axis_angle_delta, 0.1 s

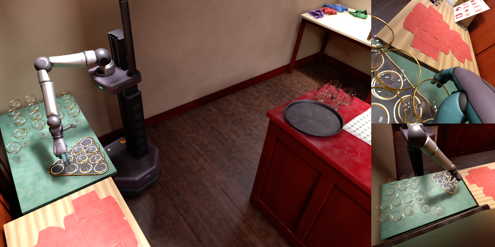R 543 224 114, 0 -1 -100, 41 91 0, 81, tips 14 -1 124, 24 95 126, 6 96 125, -10 43 56, -22 42 51. Base. Camera 893 1605 1483, -53 -53 -66, -71 70 0

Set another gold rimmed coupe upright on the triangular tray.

position: -0.1 0.0 -0.6; rotation: -0.83 -0.52 -0.17 0.2; gripper: 6.7; thumb: 0.0 1.2 0.1; index: -0.1 -0.4 0.1; middle: 0.0 -0.8 0.0; ring: 0.0 0.0 0.0; little: 0.0 0.0 0.0
base: 0.0 0.0 0.0
